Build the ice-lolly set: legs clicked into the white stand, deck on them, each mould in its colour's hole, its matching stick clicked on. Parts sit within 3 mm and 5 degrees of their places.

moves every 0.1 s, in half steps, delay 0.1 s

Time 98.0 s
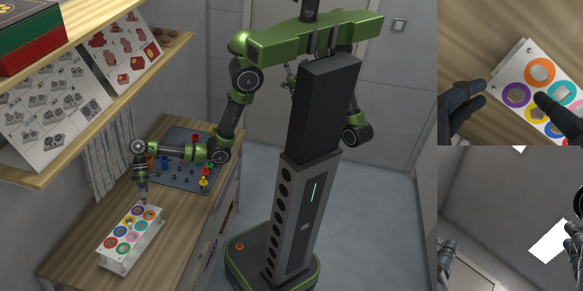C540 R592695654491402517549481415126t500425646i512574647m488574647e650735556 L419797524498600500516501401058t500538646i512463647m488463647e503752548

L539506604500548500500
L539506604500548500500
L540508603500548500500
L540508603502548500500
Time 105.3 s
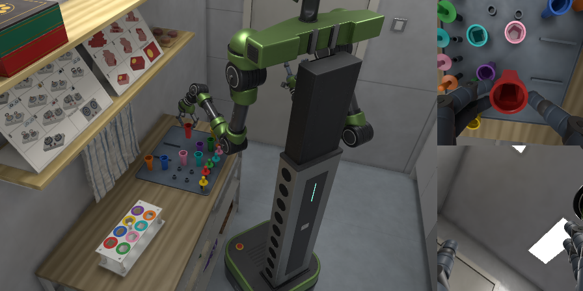C540 R592695654491402517549481415126t500425646i512574647m488574647e650735556 L458785638500600501403500525039t500529646i512472647m488472646e517754563

L446488369498468500500
L446494369498470500500
L446498369498470500500
L447498371498470500500
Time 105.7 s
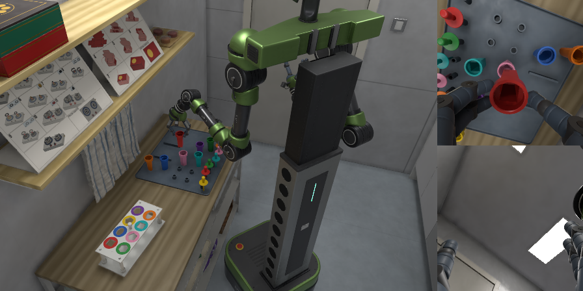C540 R592695654491402517549481415126t500425646i512574647m488574647e650735556 L449783616501600501400500507039t500529646i512472647m488472646e521755555

L447498371498468500500
L446496369498468500500
L446496369500468500500
L446496369500468500500
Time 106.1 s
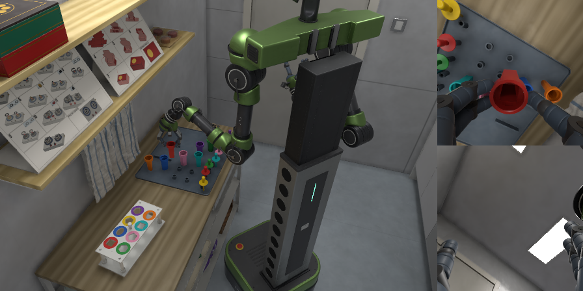C540 R592695654491402517549481415126t500425646i512574647m488574647e650735556 L440783594501600501401501488039t500529646i512472647m488472646e524755550

L447496371498468500500
L447496371499468502500
L447498371499470502500
L446498369498470500500
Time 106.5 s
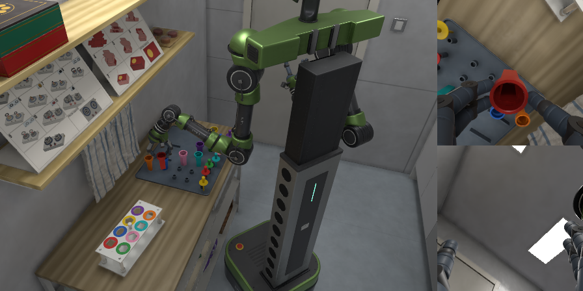C540 R592695654491402517549481415126t500425646i512574647m488574647e650735556 L429782569500600501405501468039t500529646i512472647m488472646e524755550

L447496371498470500500
L444496370498468500500
L445496372498468500500
L445496372498468500500
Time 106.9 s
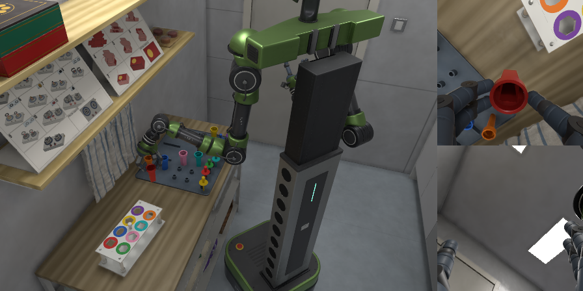C540 R592695654491402517549481415126t500425646i512574647m488574647e650735556 L421782549501600501412501453039t500529646i512472647m488472646e519755550

L447496371498468500500
L447496371498468500500
L447496371498470500500
L447494371498470500500
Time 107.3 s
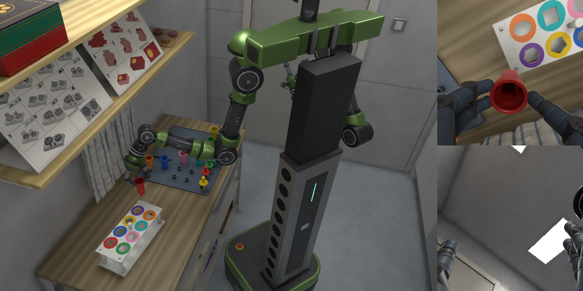C540 R592695654491402517549481415126t500425646i512574647m488574647e650735556 L412782527501600501422501437039t500529646i512472647m488472646e508753548

L447494371498470500500
L447496371498468500500
L447496371499468502500
L449500371499468502500
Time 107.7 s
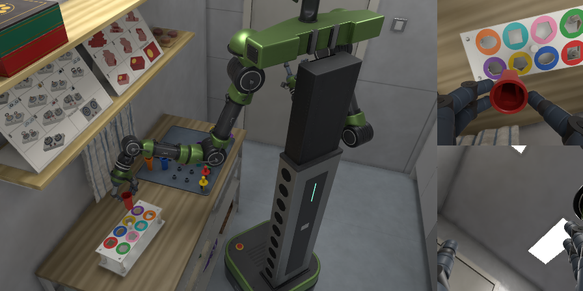C540 R592695653491402517549481415126t500425646i512574647m488574647e650735556 L402781505501600501435502424039t500529646i512472647m488472646e495750542

L449504371498468500500
L450516374498470500500
L452526382498472500500
L462540408499478502500
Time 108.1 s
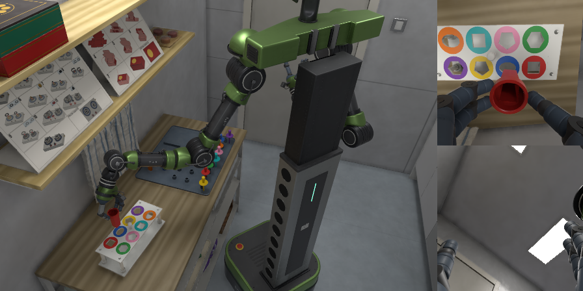C540 R592695653491402517549481415126t500425646i512574647m488574647e650735556 L393783483501600501450501413039t500529646i512472647m488472646e482742532

L476546438499484502500
L490536469
hold
hold
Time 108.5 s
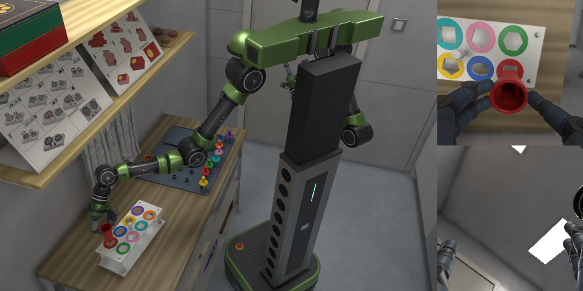C540 R592695653491402517549481415126t500425646i512574647m488574647e650735556 L389790472500600501458501409039t500529646i512472647m488472646e474736525

hold
hold
hold
hold
hold
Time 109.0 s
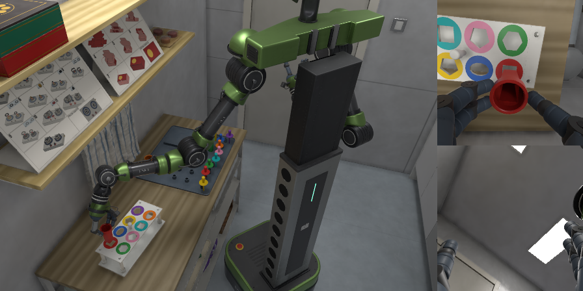C540 R592695653491402517549481415126t500425646i512574647m488574647e650735556 L389790472500600501458500409039t500529646i512472647m488472646e474736525

hold
L500498502
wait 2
L502498501
hold
L504510501
L506532500
L506556500500500498500
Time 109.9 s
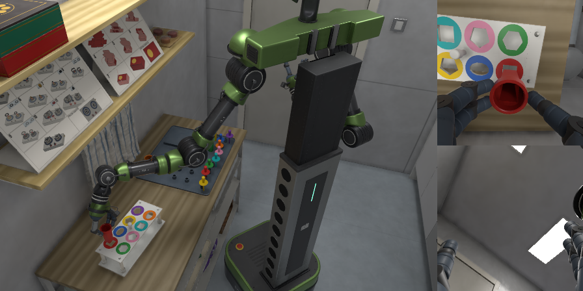C540 R592695653491402517549481415126t500425646i512574647m488574647e650735556 L389791472500600501458500409039t500529646i512472647m488472646e474736525

L506574500
L502576501
L502572501
L502558501
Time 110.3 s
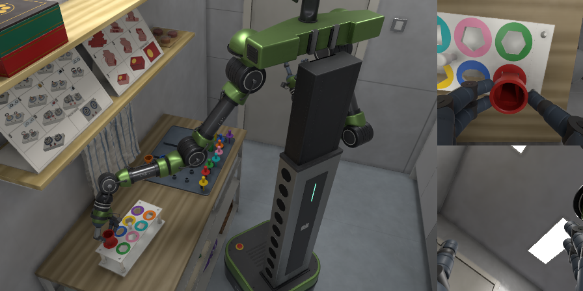C540 R592695653491402517549481415126t500425646i512574647m488574647e650735556 L389804472501600501458501409039t500529646i512472647m488472646e473735525

L502544501
L502528501
L502514501
hold
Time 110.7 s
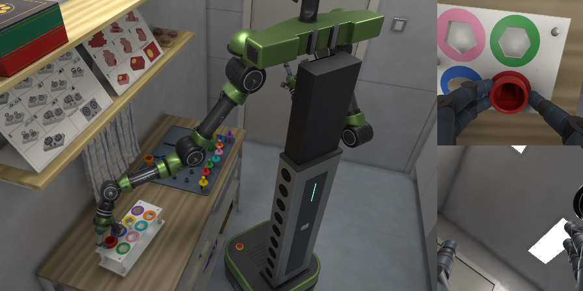C540 R592695653491402517549481415126t500425646i512574647m488574647e650735556 L389811472501600501458501409039t500529646i512472647m488472646e472735524

hold
hold
Lt500497499i500502500m500502500
Lt500501500i500501500m500501500
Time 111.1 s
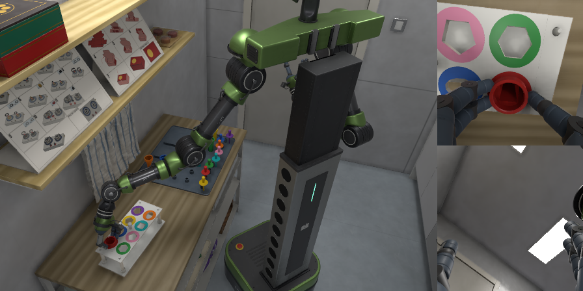C540 R592695653491402517549481415126t500425646i512574647m488574647e650735556 L389811472500600500458500409039t500528646i512472647m488472646e472735524

Lt500502500i500499500m500499500
Lt500503500i500497500m500497500
Lt500504500i500495500m500496500
Lt500504500m500496500
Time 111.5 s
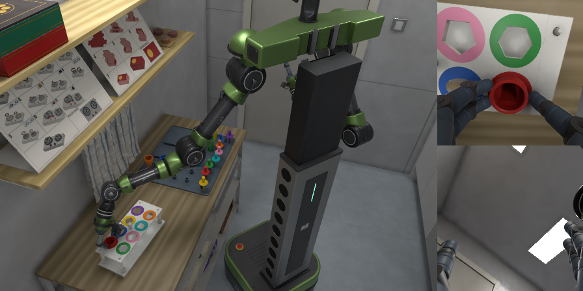C540 R592695653491402517549481415126t500425646i512574647m488574647e650735556 L390811472500600500458500409043t500530645i512471647m488470647e472735524

Lt500504500i500495500
Lt500504500m500497500
Li500497500
hold
L502486501i500498500m500498500
L502460501t500501501
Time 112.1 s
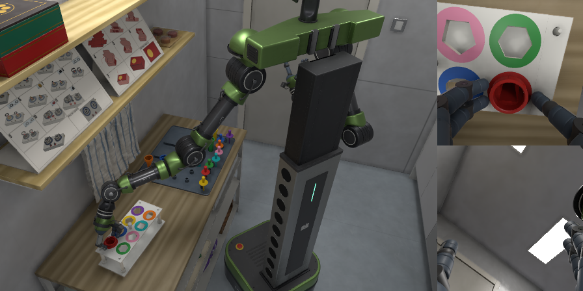C540 R592695653491402517549481415126t500425646i512574647m488574647e650735556 L389811472500600500458500409051t500535645i512466647m488466647e472735524

L503436514t500504500i500496500m500496500
L511424534t500503500i500498500m500497500
L519438567m500498500
L529462600500502500500
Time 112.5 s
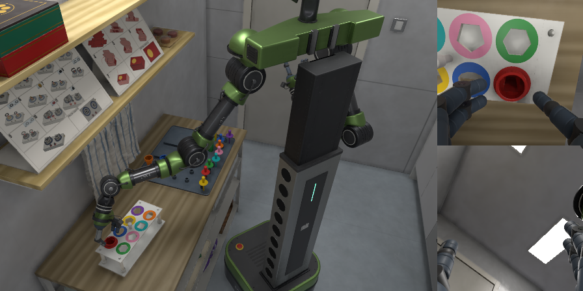C540 R592695653491402517549481415126t500425646i512574647m488574647e650735556 L390802475500600500458500409058t500538646i512463647m488463647e477739528

L535486621
L540500632
L538506635502502500500
L540508634502504500500
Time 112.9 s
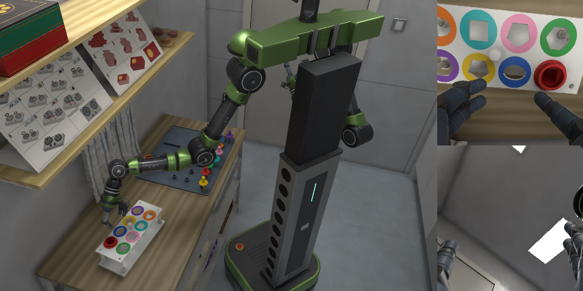C540 R592695654491402517549481415126t500425646i512574647m488574647e650735556 L396799495500600500457500410058t500538646i512463647m488463647e487746539

L538508635
L541508636
L538508635500502500500
L540508634
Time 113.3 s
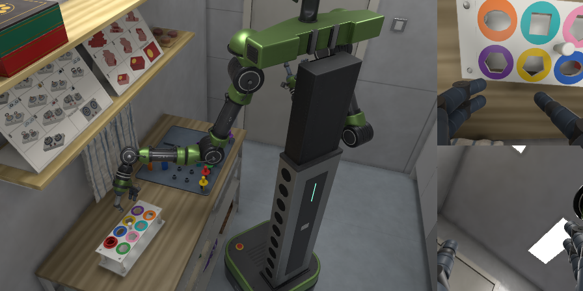C540 R592695653491402517549481415126t500425646i512574647m488574647e650735556 L402800519500600500456500410058t500538646i512463647m488463647e496751547

L540508634500504500500
L540508634
L538508635502504500500
L538508635
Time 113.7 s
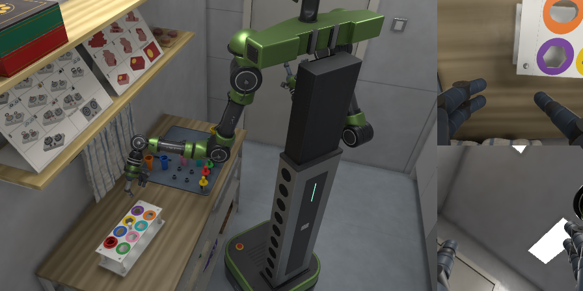C540 R592695654491402517549481415126t500425646i512574647m488574647e650735556 L408802539500600500454499411058t500538646i512463647m488463647e502752551

L538508635502504500500
L540508634
L540508634
L538508635502502500500
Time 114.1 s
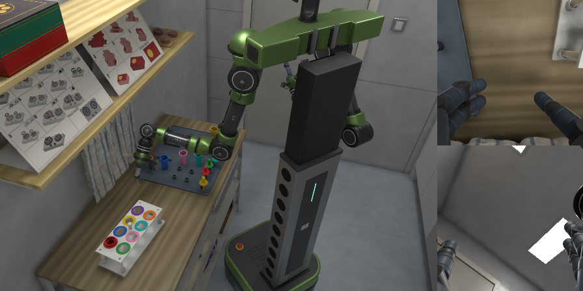C540 R592695654491402517549481415126t500425646i512574647m488574647e650735556 L414803562500600500453500412058t500538646i512463647m488463647e506753555

L538508635
L538508633501504498500
L538508633
L538508633500504500500
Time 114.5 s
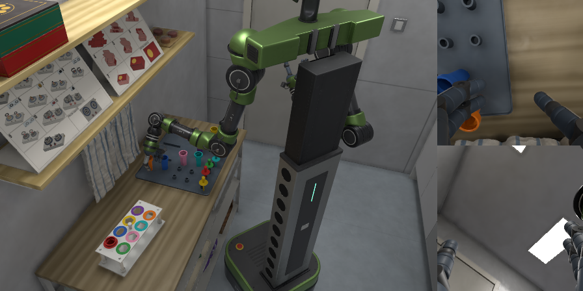C540 R592695654491402517549481415126t500425646i512574647m488574647e650735556 L420805585500600500452500412058t500538646i512463647m488463647e505752560

L535506621
L531506599
L521502567502502500500
L513500536
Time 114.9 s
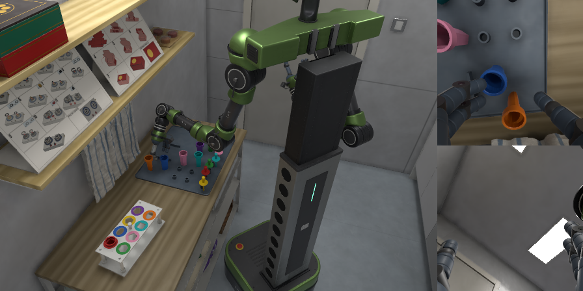C540 R592695654491402517549481415126t500425646i512574647m488574647e650735556 L426807606499600499450499413058t500538646i512463647m488463647e503751568

hold
hold
hold
hold
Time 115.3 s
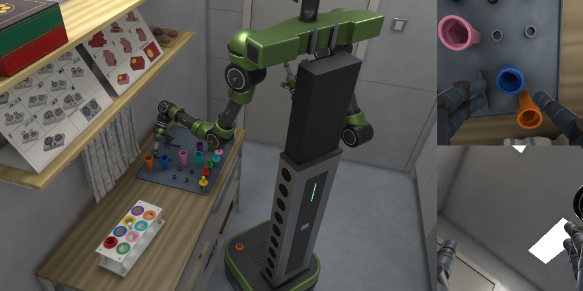C540 R592695654491402517549481415126t500425646i512574647m488574647e650735556 L428807611500600500450500414058t500538646i512463647m488463647e502750570

hold
hold
L501500496
hold
hold
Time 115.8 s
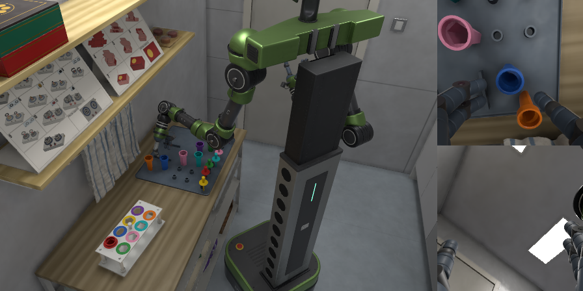C540 R592695654491402517549481415126t500425646i512574647m488574647e650735556 L428807611500600500449500414058t500538646i512463647m488463647e502750570

hold
hold
L502514500
L502532500t500497500i500503500m500502500
L502546500500498498500t500496500m500503500
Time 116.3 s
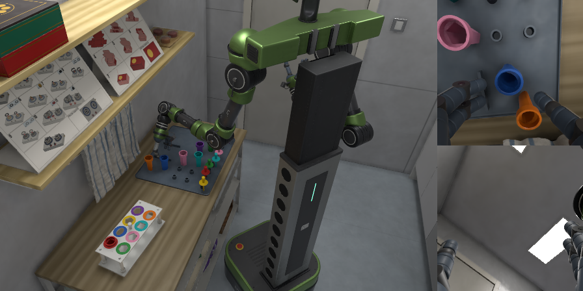C540 R592695654491402517549481415126t500425646i512574647m488574647e650735556 L428809611500600500449500414058t500538646i512463647m488463647e502750570

L502548500t500498500i500502500m500502500
L500542498t500497500i500503500m500503500
L501532498t500500499i500501500m500501500
L501518498t500501500
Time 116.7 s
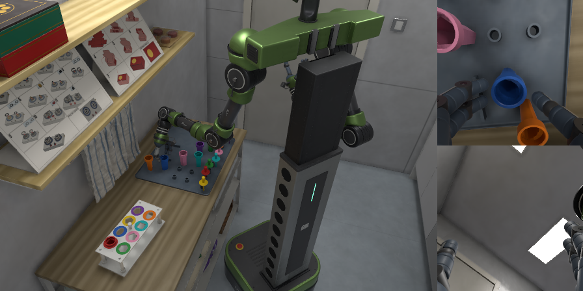C540 R592695654491402517549481415126t500425646i512574647m488574647e650735556 L428817611501600500450500413052t500535645i512466647m488466647e501750570

L502508500t500501500i500499500
hold
Lt500496500i500504500m500504500
Lt500495500i500505500m500505500
